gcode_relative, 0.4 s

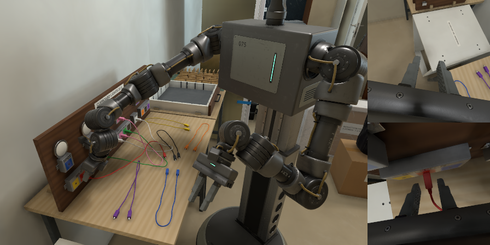R 705 -294 918, 30 -39 -87, -80 -60 0, 32. L 543 181 1068, 66 9 -75, 13 -99 0, 32. Base. Camera 858 527 1572, -53 -69 -49, -79 61 0

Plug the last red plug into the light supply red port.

T1 G91 G1 X-43.9 Y44.0 Z33.0 A1.2 B1.3 C12.5 S31.8
T2 G91 G1 X0.4 Y-0.5 Z-0.2
